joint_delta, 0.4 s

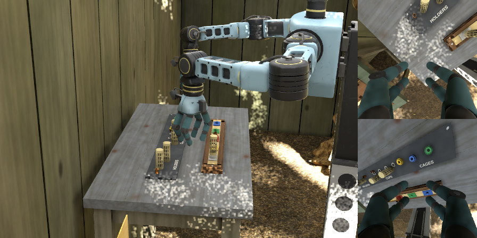R joints 77 40 -81 85 -85 85 -37, 507 -148 153, -12 24 -96, -19 -96 -21, 34, tips 19 -25 131, 19 25 131, -19 25 131, -19 -25 131. L joints 89 96 -92 127 -92 87 -88, 348 379 178, 0 0 -100, -49 -87 0, 34, tips 19 25 131, 19 -25 131, -19 -25 131, -19 25 131. Torso joints 790. Base. Camera -30 1675 734, 29 -89 -35, -95 -31 1

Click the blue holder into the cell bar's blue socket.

R612381362445460486212499t500500500i500500500m500500500r500500500 L500500500500501500500499t500500500i500500500m500500500r500500500 B500500500
